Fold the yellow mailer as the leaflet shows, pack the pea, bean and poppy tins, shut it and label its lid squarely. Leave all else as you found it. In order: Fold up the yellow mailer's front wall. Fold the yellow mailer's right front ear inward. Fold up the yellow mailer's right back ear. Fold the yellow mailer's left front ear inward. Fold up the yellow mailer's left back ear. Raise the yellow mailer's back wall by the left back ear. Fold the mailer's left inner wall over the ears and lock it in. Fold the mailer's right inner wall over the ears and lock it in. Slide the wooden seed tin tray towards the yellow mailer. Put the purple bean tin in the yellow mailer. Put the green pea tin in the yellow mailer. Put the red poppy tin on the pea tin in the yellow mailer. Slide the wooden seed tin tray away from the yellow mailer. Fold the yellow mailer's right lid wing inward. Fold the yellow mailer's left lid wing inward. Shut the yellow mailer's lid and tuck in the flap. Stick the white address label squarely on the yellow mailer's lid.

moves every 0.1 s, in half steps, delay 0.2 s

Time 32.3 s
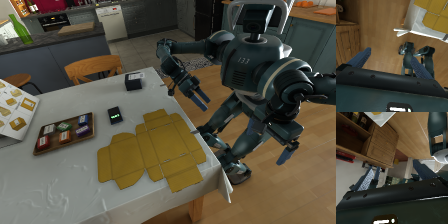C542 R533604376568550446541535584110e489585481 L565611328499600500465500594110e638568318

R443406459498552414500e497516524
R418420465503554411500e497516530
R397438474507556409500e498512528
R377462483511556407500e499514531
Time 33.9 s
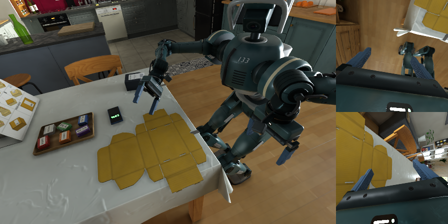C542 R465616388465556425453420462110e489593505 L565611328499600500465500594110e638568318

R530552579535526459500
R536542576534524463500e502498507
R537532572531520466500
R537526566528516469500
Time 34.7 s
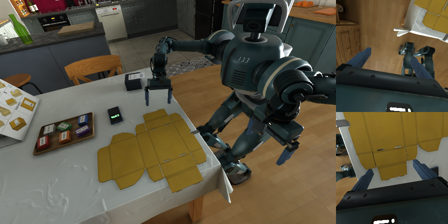C542 R479634420490596472409480463110e490590510 L565611327499600500465500594110e638567318

R518502527512504490500
R511502518508504494500
R506500508
R503500503501500499500
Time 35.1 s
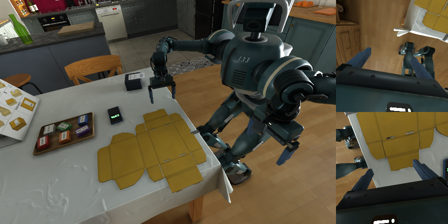C542 R484635428499599484406493466110e491591511 L565611328500600500465500594110e638567318

R500500500
hold
hold
hold
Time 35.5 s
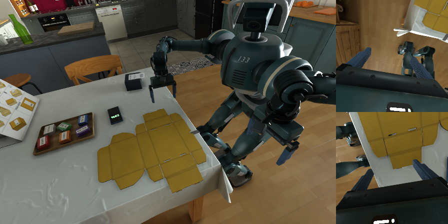C542 R484635428500599485406495466110e491591511 L565611327499600500465500594110e638567318

L497502497501502501500
L490504493506508505500
L480510490512514511500e498534487
L470516483515522513500e489550479
L459520479518530516500e482560475
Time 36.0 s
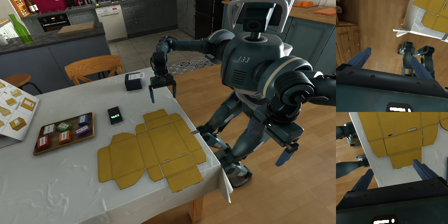C542 R484635428500599485406495466110e491591511 L563612326497600503469496595110e638571316

L448526480521536519500e470568473
L436534485521542525500e461574472
L424540488518550527500
L415540495514554526500e432570476
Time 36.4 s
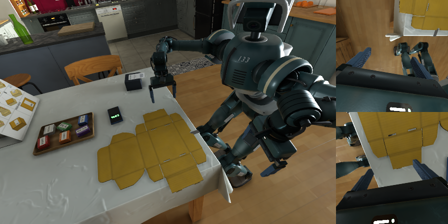C542 R484635428500599485406495466110e491591511 L553617322486597520494479597110e632586310

L407542507508558527500e418562480
L400542517504562528500e407546486
L399536524500562527500e402530492
L402532530494562524500e401520499
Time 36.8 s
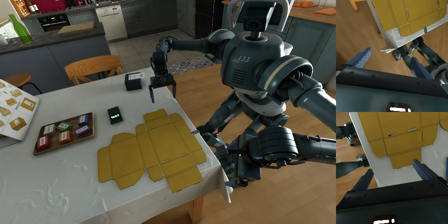C542 R484635428500599485406495466110e491591511 L534627322479590538540473587110e614599306

L408526532490560523500e404506504
L417520532488554519500e413500510
L431512529487546518500e424494512
L445508525488538513500e441484511
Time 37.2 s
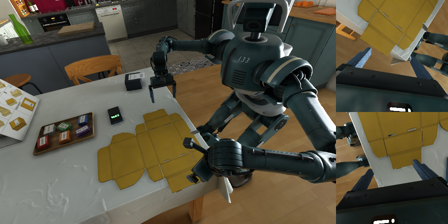C542 R484635428500599485406495466110e491591511 L513633328483589543579487560110e592602307

L457504518488530510500e452484511
L472500510490520508500e468492509
L487500505496510504500e486492503
Le497496500
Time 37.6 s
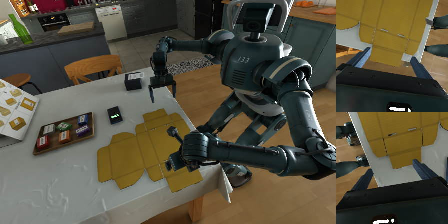C542 R484635428500599485406495466110e491591511 L501635333486591539593499536110e581599309

hold
L500500500
hold
R505506486501502501500 L493504510500500500486
R518524454506504503500 L479516535
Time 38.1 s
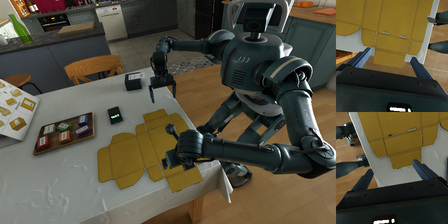C542 R484635428500599485406495466110e491591511 L500635333486591538594500534110e581599309

R528538425510506501500 L469526555503500500478
R533542414511508502500 L463530561504500501500
R534542415510508504500 L463530561504500501482
R533542416510508504500e504504395 L463528561504500501500
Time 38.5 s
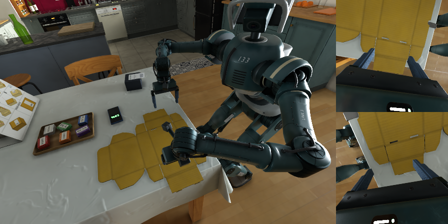C542 R488641417498600491405496469110e488593494 L495639342486591539594500534083e574601312

R530540417510508504500 L464528560503500503481
R530540419510506504500 L465528562503500503500
R525538437509504502500 L465528562504498501481
R514532467 L463528561504500501500
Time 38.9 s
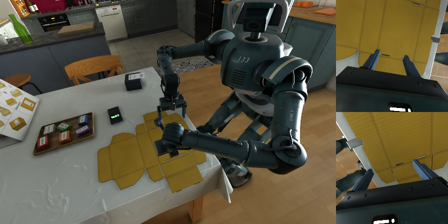C542 R496650398495600500403495474110e490595471 L486646355485590542594500534056e566605317

R502526491 L470528551503500500494e466508526
R500526500 L482526532501500501500
R500522500 L492526512
L499528501
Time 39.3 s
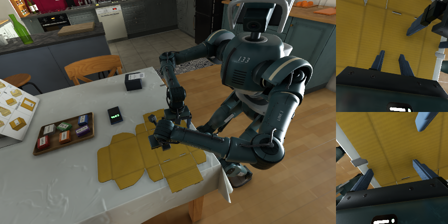C542 R498657392494600503403495476110e492598465 L479652367485589544594499534041e559608323

R499506501 L500530500
L500530500
L500524500
L500526500
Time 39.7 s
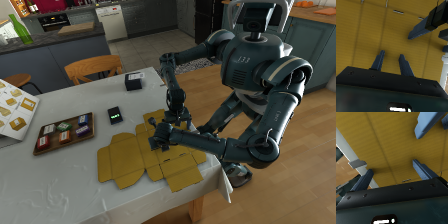C542 R499658392495600502403496475110e492599465 L479657368484588544594500534040e559611323

hold
hold
R516502506
R530498511 L500526500
R523500507
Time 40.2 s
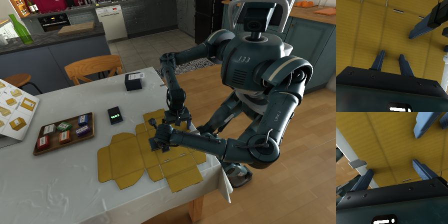C542 R499658392495600502403495476109e492599466 L479657368484588545594500534040e559611323

R507502504 L500528500
R500506500
R496506499
R488504495
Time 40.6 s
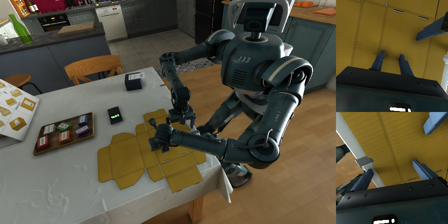C542 R503658394494600502403495475110e492599466 L479657368484588545594500534040e559611323

R481502494
hold
R491500498
hold
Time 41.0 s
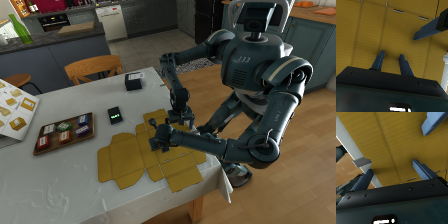C542 R502659393495600502403495475110e492599466 L479657368483588545594500534040e559611323

R494500497499502501500
hold
hold
R490500496
R486500495497502500500
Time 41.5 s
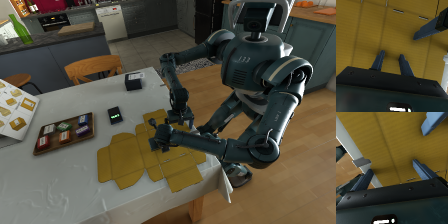C542 R502659393494600502403495475110e492599466 L479657368483588545594500534040e559611323

R486500495484502496500
R488500495470502494500e485508554
R490496496464502495500
R490494496463502493500
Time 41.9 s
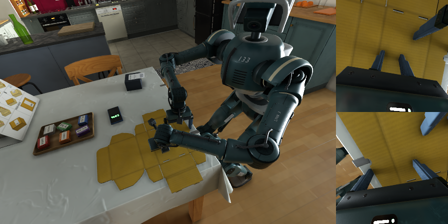C542 R501659393498600492403496475110e490601472 L478657367483588545594501534040e559611323

R488494495464498492500
R488492492469494493500
R488490489481486497500
R491486486493480499500
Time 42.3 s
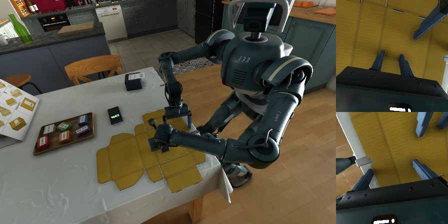C542 R501658392505594467404496474110e489606485 L478657367483588544594501535040e559611323

R494482489499484499500
R493478493
R488478495
R483478495
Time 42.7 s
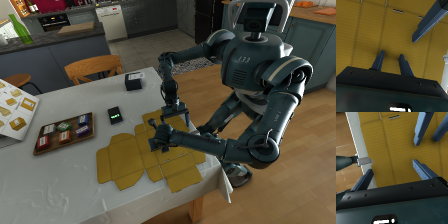C542 R499653390510593465407496464110e489605485 L478657367483588545594501535040e559611323

R480476495500504500500
R478478494500508500500
R476484494501504501500
R473488491500498503500
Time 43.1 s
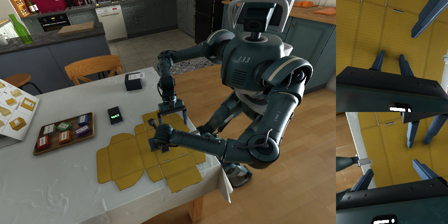C542 R495648389508593465406496467110e489602484 L478657367483588545594501535040e559611323

R468494487
R463500485
R458506483
R458512486
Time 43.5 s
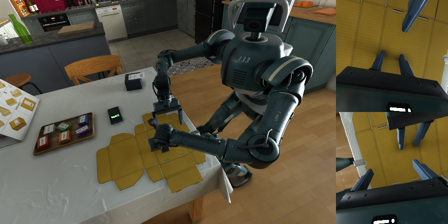C542 R489646387507593465406495466110e489601481 L478657367483588545594501535040e559611323

R463518488
R467522489e502500486
R471526490
R476528491
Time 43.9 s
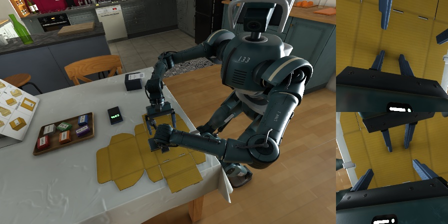C542 R481650384508593465406495466110e489602477 L478657367483588545594501535040e559611323

R483530495
R488528495
R493518496
hold
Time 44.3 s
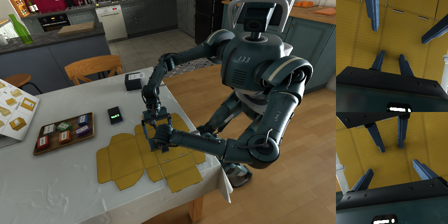C542 R477655383507593465406495466110e490604475 L478657367483588545594501535040e559611323

hold
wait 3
R496504499
hold
hold
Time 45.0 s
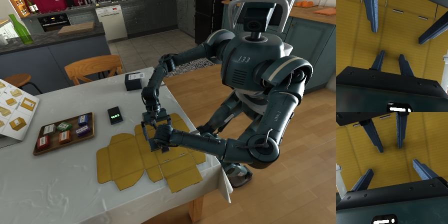C542 R476656382507593465406494466110e490605475 L478657367483588545594501535040e559611323

hold
R529488510506502500500 L506532503
R558476523513504504500 L506534503
R563484525522506506500
